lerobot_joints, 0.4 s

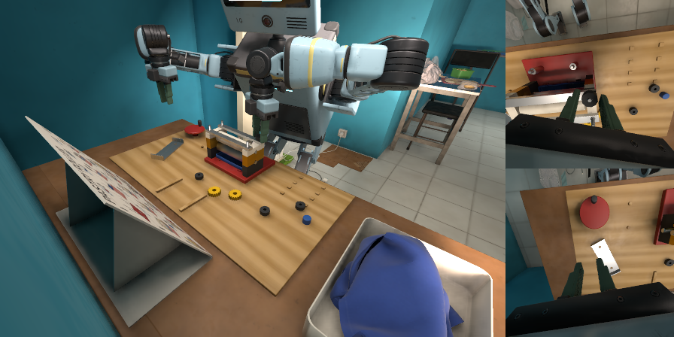R joints 139 71 -78 125 -72 107 -120, 400 -327 181, 0 0 -100, 4 100 0, 25. L joints 150 29 -97 118 -69 84 56, 413 84 147, 0 -1 -100, 50 86 -1, 35. Torso joints 266. Base. Camera 1002 401 470, -72 -42 -55, -51 86 2
{"right_j1.pos": 139.2, "right_j2.pos": 70.7, "right_j3.pos": -78.2, "right_j4.pos": 124.7, "right_j5.pos": -71.5, "right_j6.pos": 107.4, "right_j7.pos": -120.4, "right_grip.pos": 23, "left_j1.pos": 150.2, "left_j2.pos": 29.4, "left_j3.pos": -97.4, "left_j4.pos": 118.1, "left_j5.pos": -68.7, "left_j6.pos": 84.1, "left_j7.pos": 56.0, "left_grip.pos": 32, "t1.pos": 266.4, "forward.pos": 0.0, "left.pos": 0.0, "turn_left.pos": 0.0}

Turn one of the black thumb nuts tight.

{"right_j1.pos": 139.2, "right_j2.pos": 70.7, "right_j3.pos": -78.2, "right_j4.pos": 124.7, "right_j5.pos": -71.5, "right_j6.pos": 107.4, "right_j7.pos": -120.4, "right_grip.pos": 23, "left_j1.pos": 149.0, "left_j2.pos": 29.4, "left_j3.pos": -96.1, "left_j4.pos": 117.9, "left_j5.pos": -69.3, "left_j6.pos": 85.2, "left_j7.pos": 47.7, "left_grip.pos": 14, "t1.pos": 266.4, "forward.pos": -0.2, "left.pos": 0.0, "turn_left.pos": 0.0}
